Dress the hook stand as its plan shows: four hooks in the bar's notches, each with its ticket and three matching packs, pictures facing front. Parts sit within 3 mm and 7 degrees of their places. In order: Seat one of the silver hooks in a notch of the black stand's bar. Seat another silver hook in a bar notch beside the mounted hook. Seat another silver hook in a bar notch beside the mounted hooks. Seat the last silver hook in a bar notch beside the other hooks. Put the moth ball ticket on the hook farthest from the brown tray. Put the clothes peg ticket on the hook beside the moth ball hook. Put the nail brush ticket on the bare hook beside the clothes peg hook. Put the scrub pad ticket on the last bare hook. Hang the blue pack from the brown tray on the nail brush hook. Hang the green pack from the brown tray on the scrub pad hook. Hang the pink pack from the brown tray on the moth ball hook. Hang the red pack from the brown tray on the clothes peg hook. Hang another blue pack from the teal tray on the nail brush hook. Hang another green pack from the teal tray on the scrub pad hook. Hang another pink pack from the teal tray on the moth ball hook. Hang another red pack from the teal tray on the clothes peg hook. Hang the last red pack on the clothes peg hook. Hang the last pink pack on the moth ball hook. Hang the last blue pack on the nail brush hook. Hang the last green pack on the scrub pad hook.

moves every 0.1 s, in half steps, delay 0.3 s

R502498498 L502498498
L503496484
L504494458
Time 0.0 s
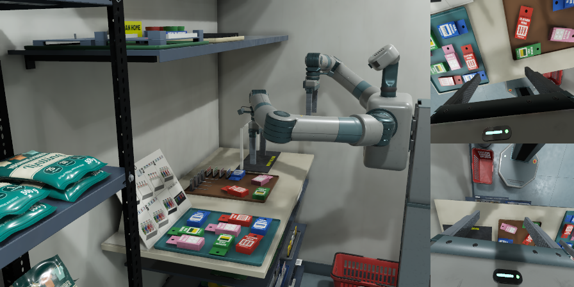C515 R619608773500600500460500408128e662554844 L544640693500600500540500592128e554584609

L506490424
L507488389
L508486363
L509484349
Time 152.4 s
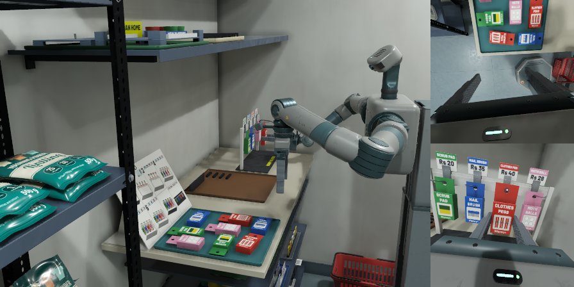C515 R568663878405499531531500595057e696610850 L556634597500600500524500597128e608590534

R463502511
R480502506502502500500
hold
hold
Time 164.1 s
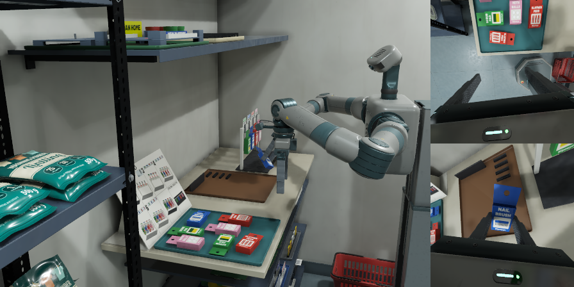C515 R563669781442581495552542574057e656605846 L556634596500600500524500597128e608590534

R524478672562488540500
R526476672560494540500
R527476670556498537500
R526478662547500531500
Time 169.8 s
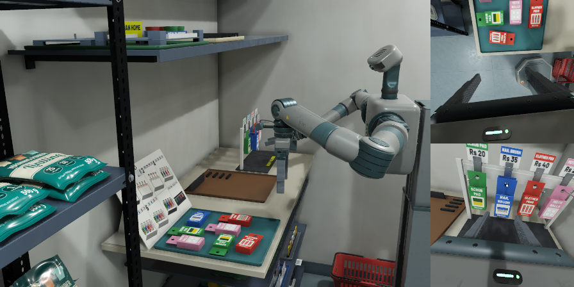C515 R573664851410533530532500595072e706602850 L556634597500600500524500597128e608590534

B500502500
B502509500
B504519500
B506529500
B507538500
B509547500
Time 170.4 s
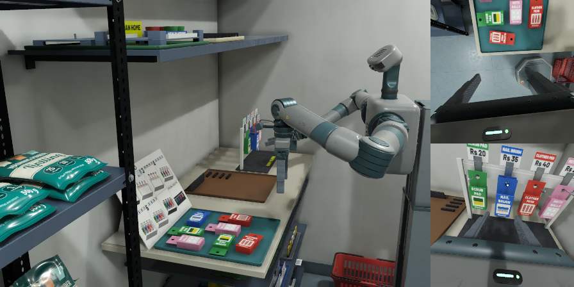C515 R572664850410533530531500595072e706602848 L555634596500600500524500597128e607590532

B510555500
B512560501
B513565501
B513568500
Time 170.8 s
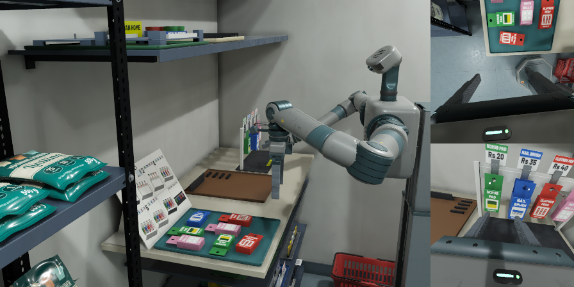C515 R565664833410533530531500595072e697602829 L547634579500600500524500597128e598590513

B513570500
B514570501
B514569501
B513567500
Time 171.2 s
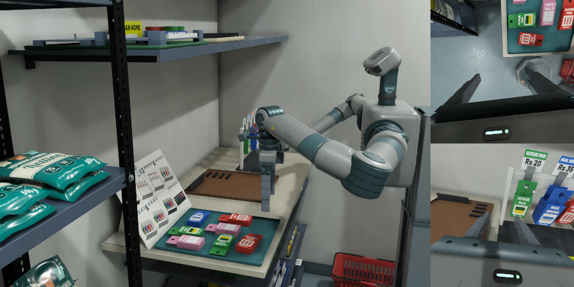C515 R553664808410533530531500595072e685602803 L536634554500600500524500597128e587590487

B512562500
B511556500
B509549500
B508541500
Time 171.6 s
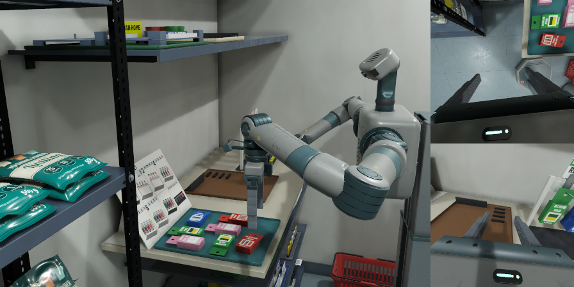C515 R540664781410533530531500595072e673602778 L524634527500600500523500597128e575590462

B506532501
B504522501
B502512500
hold
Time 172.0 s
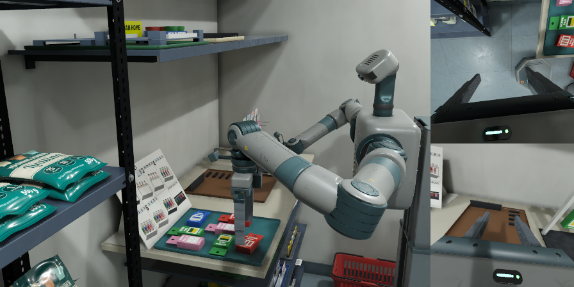C515 R533663764410533530531500595072e666602764 L516634510500600500523500597128e569590448

hold
hold
hold
hold
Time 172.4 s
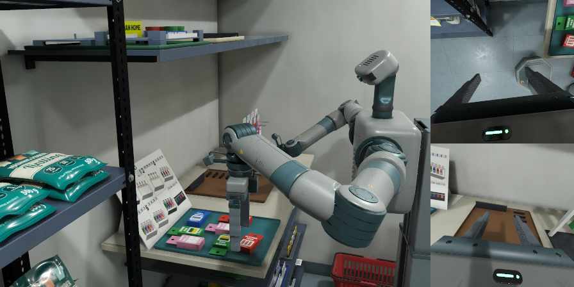C515 R530663759410533530531500595072e664602758 L514634504500600500523500597128e566590442

R487498473
R472502446
R452506411
R437510384
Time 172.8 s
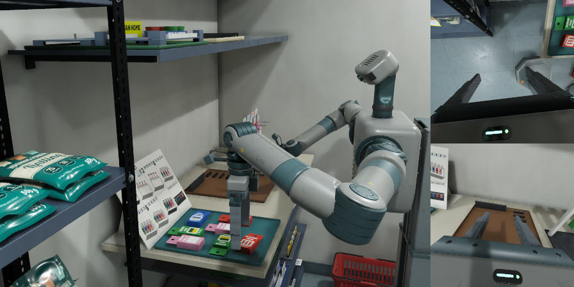C515 R530664759410533529531500595072e663602759 L514634505500600500523500597128e566590442

R426510366500500498500
R420512354499500494500
R420516352492500478500e340534486
R423520351487500461500
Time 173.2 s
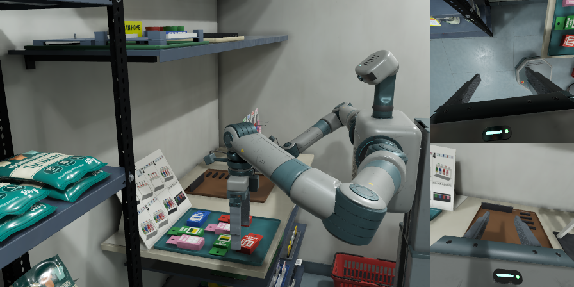C515 R522665745410533529531500595072e649608760 L514634505500600500523500597128e566590442

R428524354482500444500
R434526355480500433500
R438528354477498428500
R439526348476498424500
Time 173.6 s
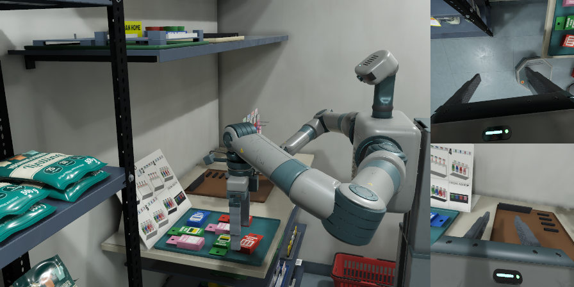C515 R509668722415545528532500595072e623612757 L514634505500600500523500597128e566590442

R440524344474498422500
R441520342474500422500
R444518345474500424500
R447514349475500426500
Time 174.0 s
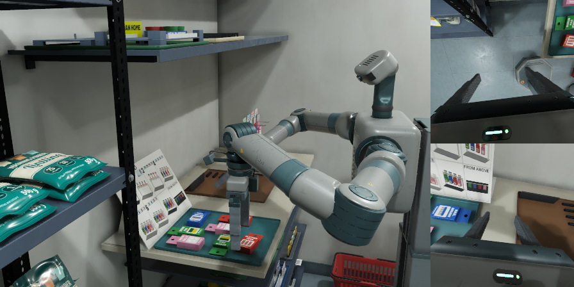C515 R498673699439577520531499595072e592606745 L514634505500600500523500597128e566590442

R445510351476500432500e350492335
R443510349478500443500e365502323
R436508347485500461500
R427508348492500478500
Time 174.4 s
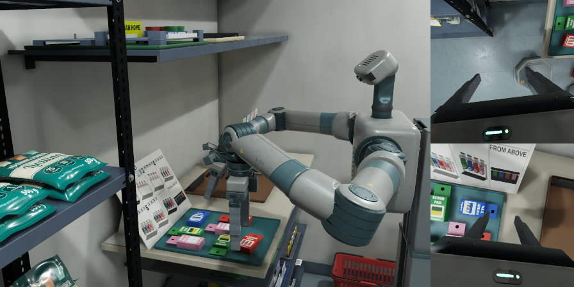C515 R489676678472596510531499595072e570603729 L514634505500600500523500597128e566590442

R426510356
R426512364
R435510384500500502500
R447508406
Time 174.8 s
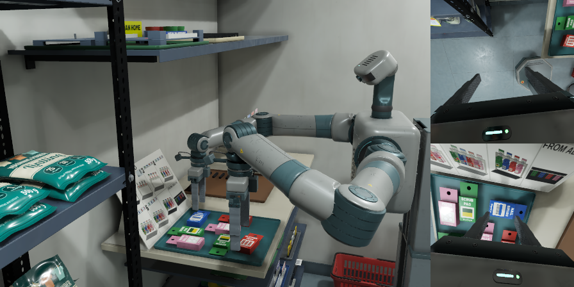C515 R477678650500600500530499595072e546604693 L514634505500600500523500597128e567590442

R465504440
R481502470
hold
hold
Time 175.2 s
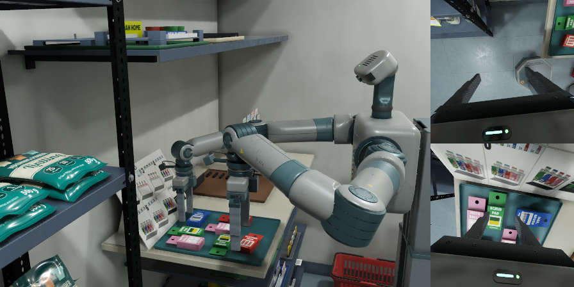C515 R466680631502600500530500595072e540606670 L514634505500600500523500597128e566590442

hold
hold
hold
hold
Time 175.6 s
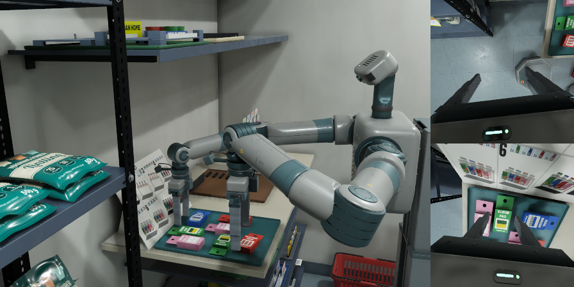C515 R464680628500600500530500595072e540606668 L514634505500600500523500597128e566590442

R503498505
hold
R503498505
hold
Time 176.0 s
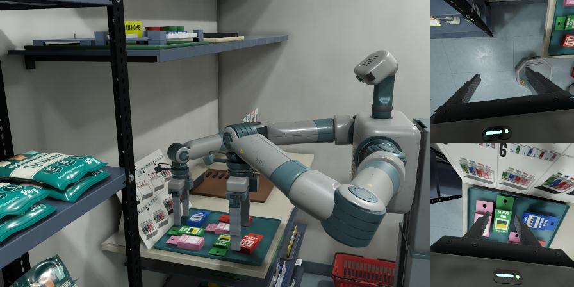C515 R464680628500600500530500595072e540606668 L514634505500600500523500597128e567590442

hold
R503518505e498506487
R505540505
R505554507
R503554505
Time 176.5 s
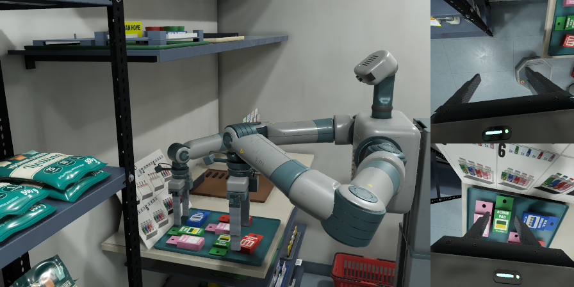C515 R464680629500600500530500595072e540606669 L514634505500600500523500597128e566590442

R504546503
R504538501
R504526501
hold
